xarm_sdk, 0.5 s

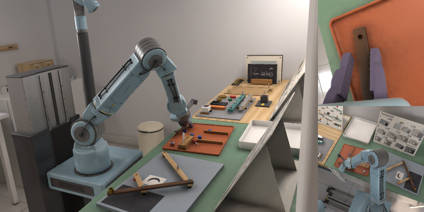R 344 418 22, 8 64 -76, 99 -12 0, 25. Base. Camera 876 -917 559, -44 85 -28, 89 44 -7
arm.set_servo_cartesian([343.7, 418.4, 21.7, 180.0, -40.2, 83.3])
arm.set_gripper_position(294)
base.move(0.0, 0.0, 0.0)

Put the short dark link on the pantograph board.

arm.set_servo_cartesian([343.9, 418.5, 21.8, 180.0, -40.2, 83.3])
arm.set_gripper_position(108)
